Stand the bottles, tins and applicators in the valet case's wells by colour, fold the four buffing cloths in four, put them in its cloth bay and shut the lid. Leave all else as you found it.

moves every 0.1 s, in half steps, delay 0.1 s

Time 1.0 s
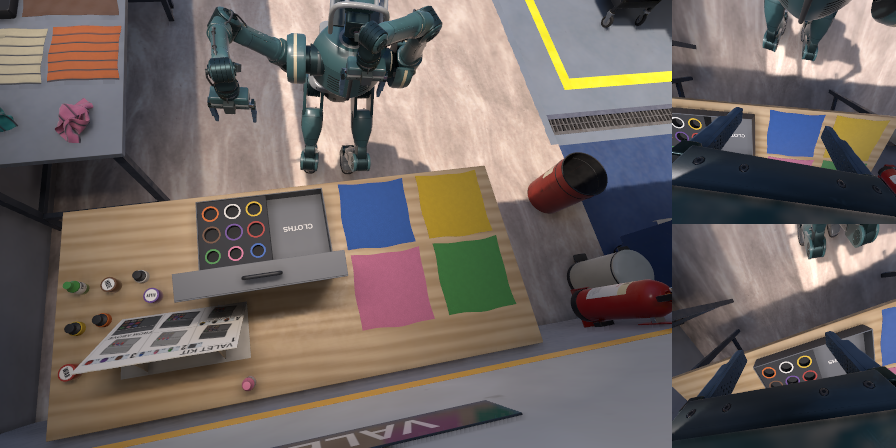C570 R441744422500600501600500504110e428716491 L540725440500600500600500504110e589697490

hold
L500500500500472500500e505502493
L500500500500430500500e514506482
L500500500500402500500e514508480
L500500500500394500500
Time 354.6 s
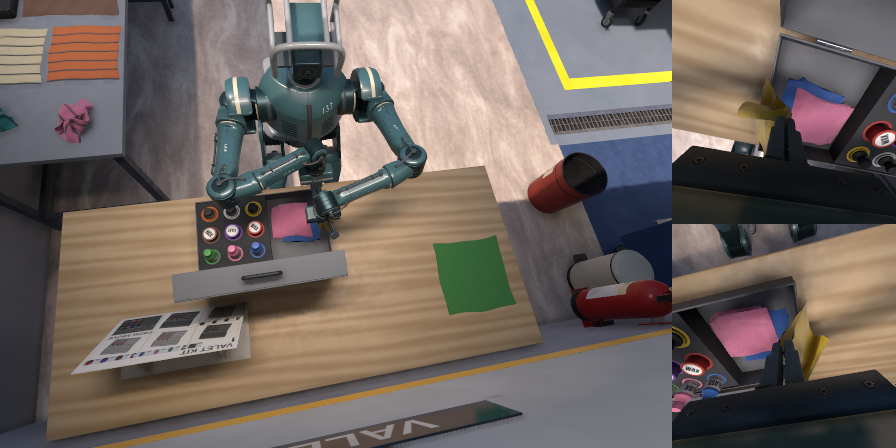C570 R508784377505597476598500520005e440736354 L514784352499599511402502481002e580726382

R481504496 L481504496
R471508493 L471508493
R465510492 L465510492
R461512493 L461510493
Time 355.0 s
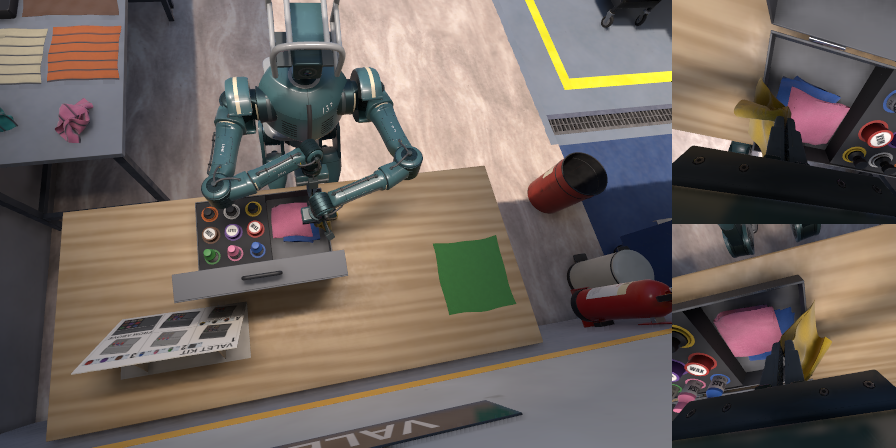C570 R503785376505597476598500520005e434737354 L509786351500599511402502481002e575727380

R461512493500500498500 L461512493500500498500
R461514493 L461514493
R463516490 L463518492
R465520490 L465520492
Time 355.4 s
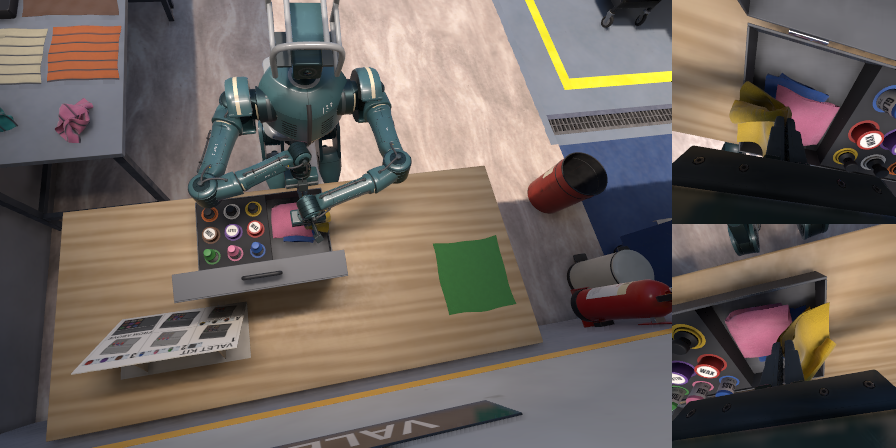C570 R495788374506597476598499520005e424739355 L500788349501599512402503481002e567729378

R465522492 L465520492e459506491
R465522494 L465522492
R467524494 L467524494500500498500
R469528494500500498500 L471528493
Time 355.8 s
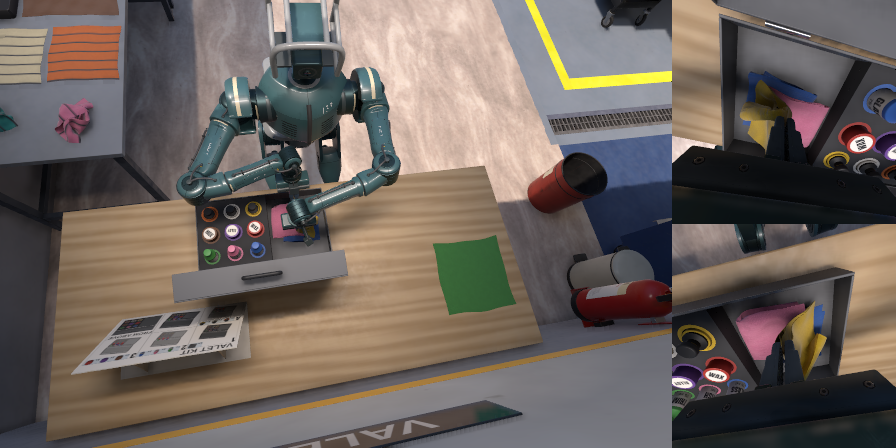C570 R487793373506597476598499520005e415742358 L493793348501599512402503481002e559731376

R471528493 L471528493
R471530495 L471530495
R473532495 L473532495
R475532495 L475532495500500498500
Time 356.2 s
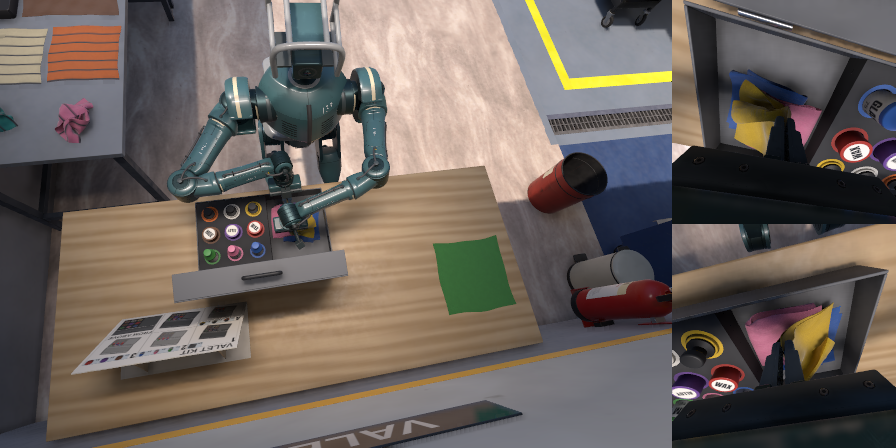C570 R482799371507597476598498520005e406746361 L487800346502599512402504481002e552735376

R477532497502500498500 L477532497
R481526496 L484526498
R488518497 L490518497
L494508499
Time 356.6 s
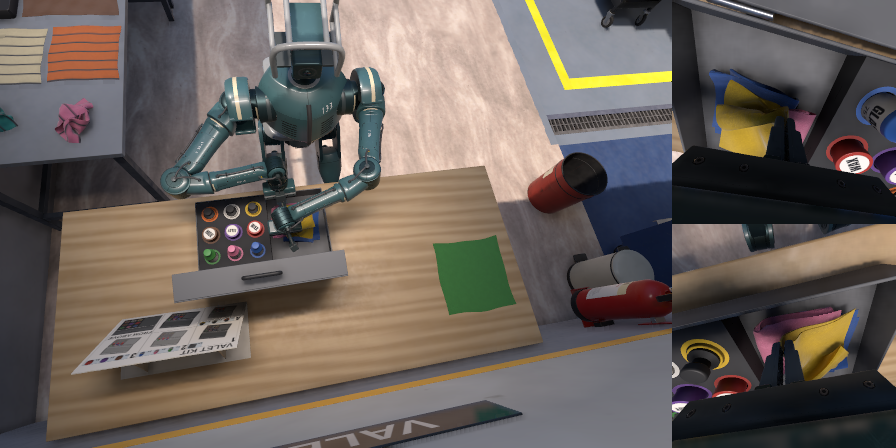C570 R478805371508597477598497521005e401749365 L484805346503599512402505481002e547739376

R498502500
hold
hold
R500500500500500500517 L500500500500500500520
hold
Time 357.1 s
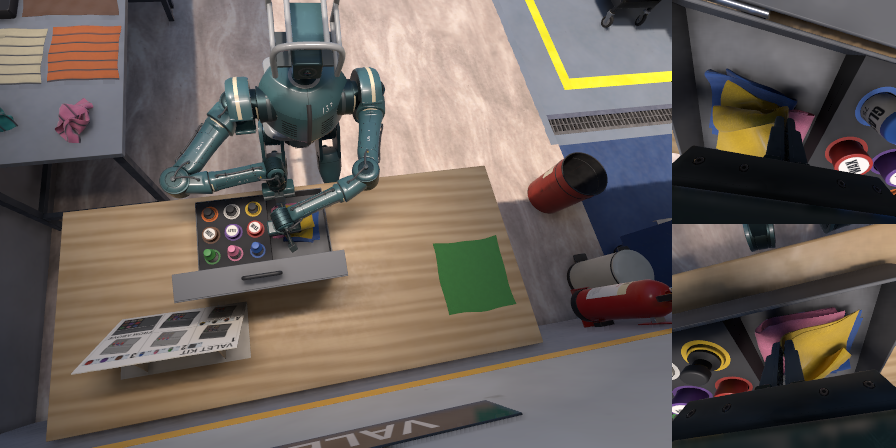C570 R477805371508597477598497521011e400749365 L483805346503599512402505481008e547739376

hold
hold
R500498500 L500498500
R500492500 L500492500
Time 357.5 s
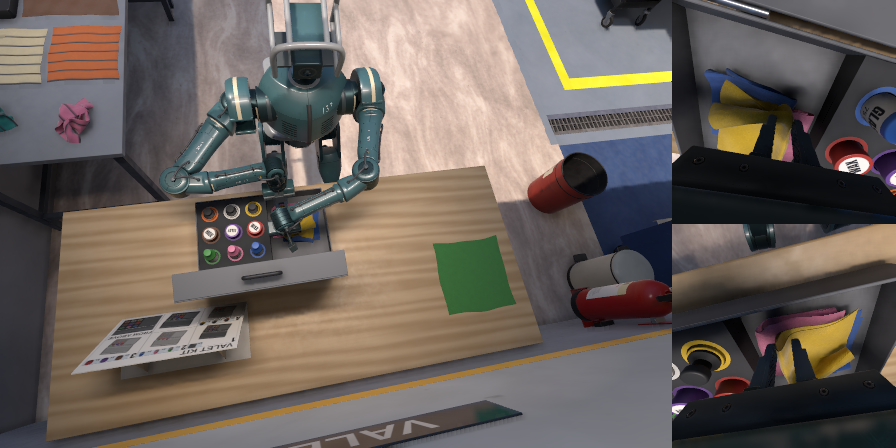C570 R477805371508597477598497520022e400749365 L483805346503599512402505481022e547739376

R500484500 L498484498
R498474500 L498474498e496480500
R496466498 L496466500
R496462498 L496462500
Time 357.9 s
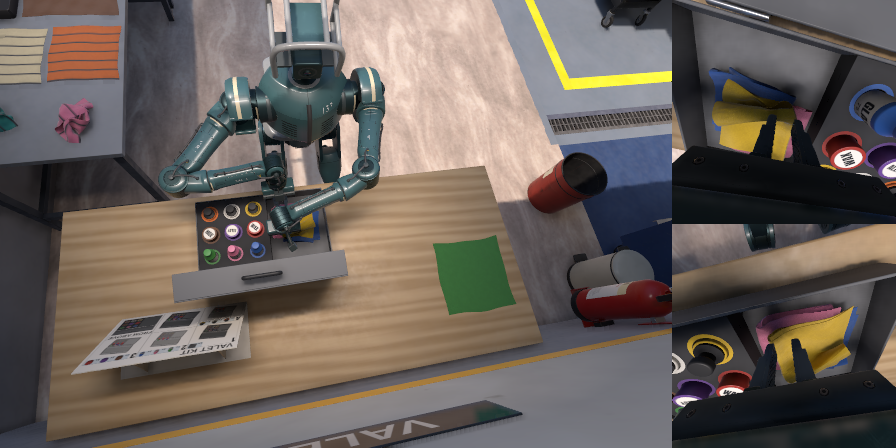C570 R477800371508597477598497520022e400746365 L483800346503599511402505481022e546736376

R496464500 L496464500
R498478500e500482500 L498478500
Re500490500 L500492500
R500500500
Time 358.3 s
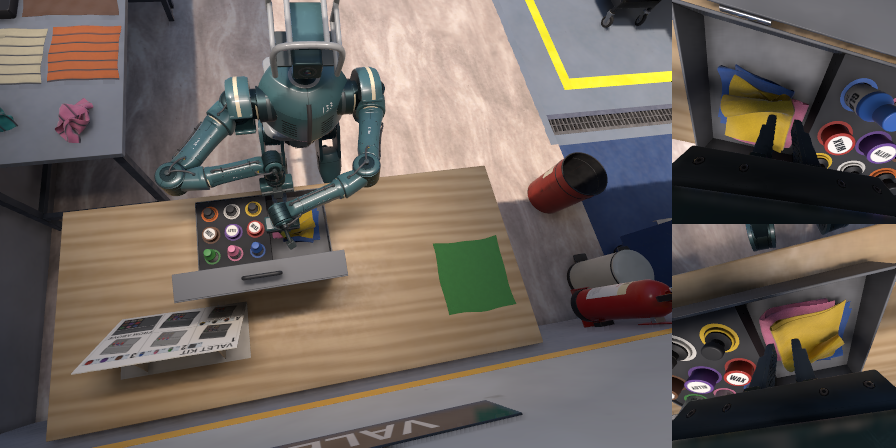C570 R476795371508597477598497520022e399743365 L482795346503599512402505481022e546733376

hold
R500500500
hold
R500500500500500500493 L502498500
R504500500 L515488504
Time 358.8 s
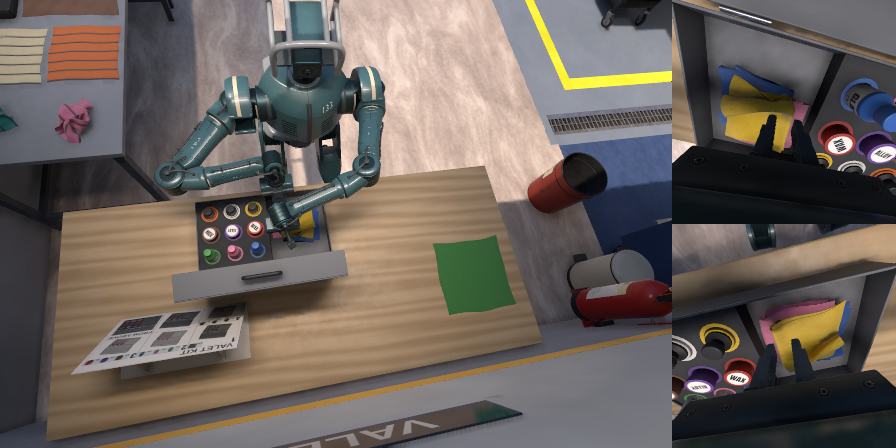C570 R476795371508597477598497520017e399743365 L482795346503599512402505481022e546733376

R508500501500500500493 L531478508500500500534
R512500503 L552466512500498500500
R516500502502500500497 L567460518500496500500
R522502499502498502500 L577464521500488500500e584472512
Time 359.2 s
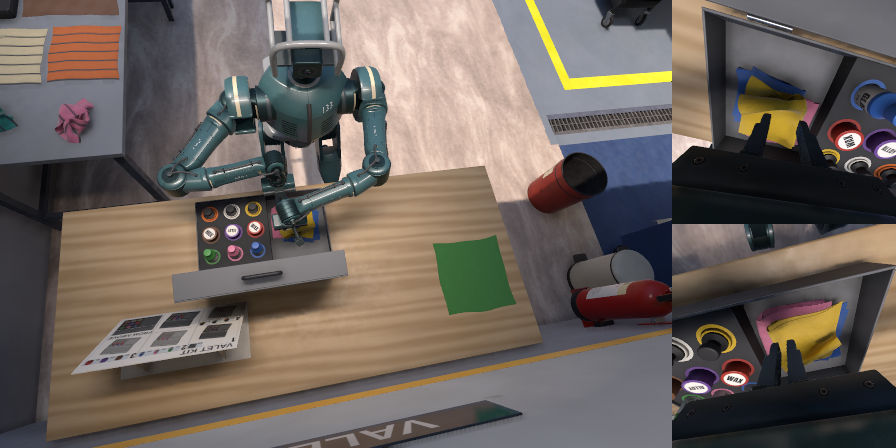C570 R479795371508597478598497521003e402743363 L492789348502599511402505480046e558729376

R526506499504494502500 L581476524500482498500e587476518
R526506499506492503500 L584484526500476498500e589482524
R524506497506494503500 L584488526500472498500e588486528
R524508497506494503500 L586492526500470500500e584488532
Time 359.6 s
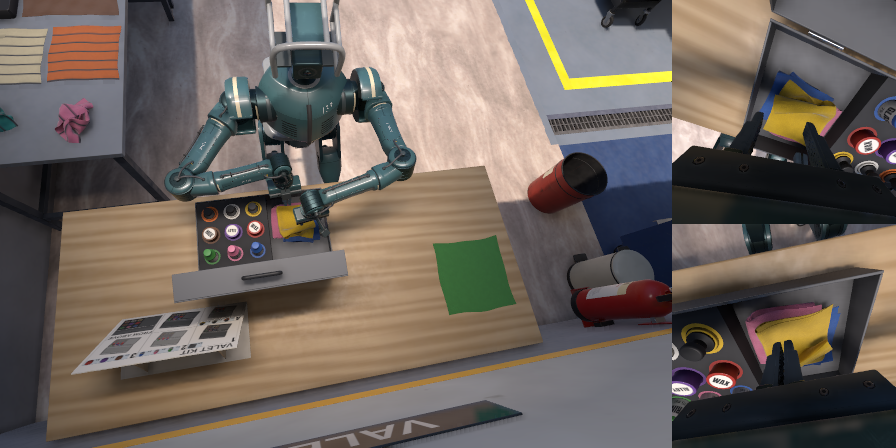C570 R484796371507598482597498525003e408744360 L510785353502599510407505464056e576725381

R526508497506492503500 L583492524500470500500
R526510497506492503500 L576492525500470498500
R526510497506492503500 L565494524500466498500
R522510497504494502500 L555496522498464498500
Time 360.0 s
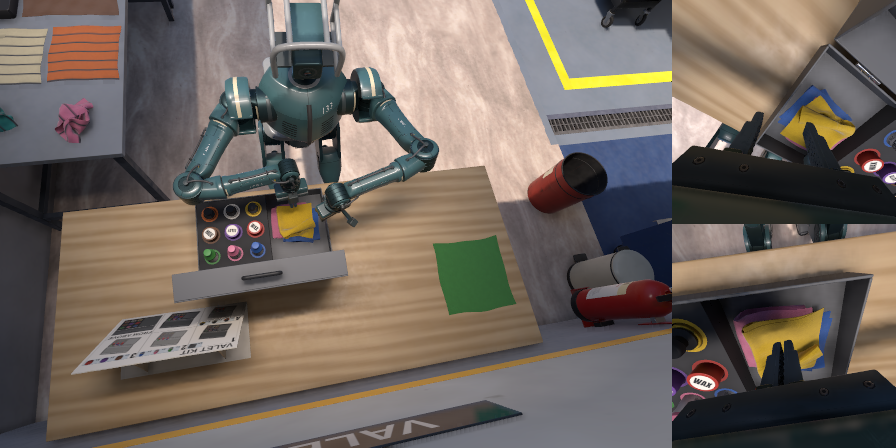C570 R489798370505599487595499530003e414746358 L526783359500600509418505443056e592724389

R520510498504496502500e521500493 L544498517498464498500
R516510498504496502500e515496494 L536500516498466498500
R516508498504496502500e517500494 L532500516500466498500e529492525
R516508498502496502500 L530500517500464498500e527490525
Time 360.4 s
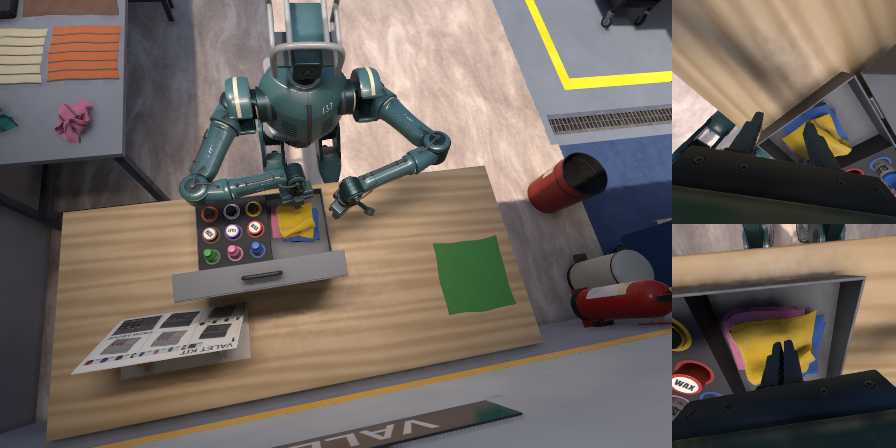C570 R493800369504599490594499533003e418746357 L534783362499600507435505424056e600723395

R516510498502496502500 L530500515498464498500e525490525
R516512498504496502500 L528502515498464498500
R514512498504496502500 L526500513498464498500
R514512498502496502500 L524500513498464498500
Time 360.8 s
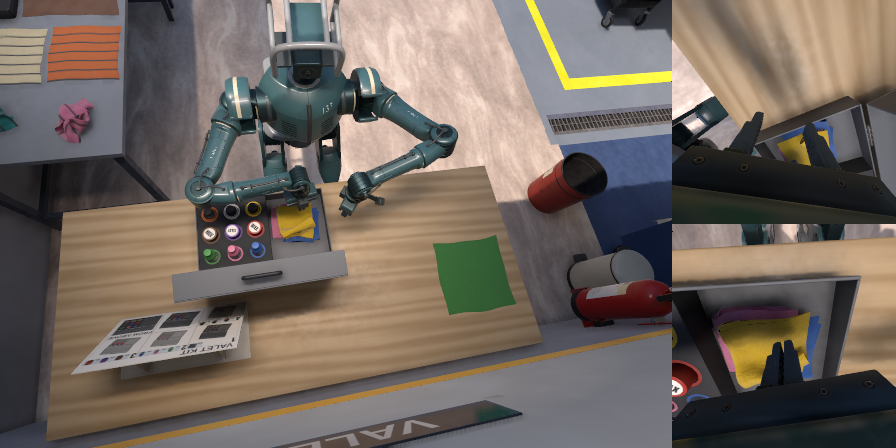C570 R497803369503600493593500536003e422747356 L540783366499600505458504409056e606721400

R512514499 L522500512498464498500
R510514497502498500500 L518500512498464498500
R508514497502498500500 L515500510498466498500
R506514497 L511500509498466500500
